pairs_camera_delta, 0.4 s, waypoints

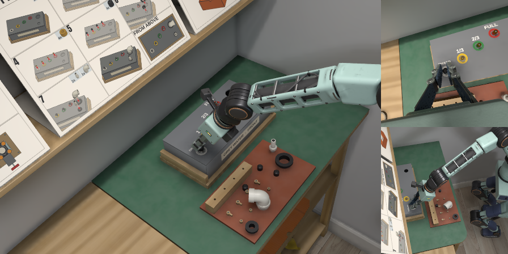R 27 44 1271, -33 37 87, 64 -59 49, 15. Base. Camera 1871, -10 -69 -71

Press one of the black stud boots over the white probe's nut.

position x=+1 y=+2 z=+3 grip=-15 | base forward=+0 left=+0 turn_left=+0.0
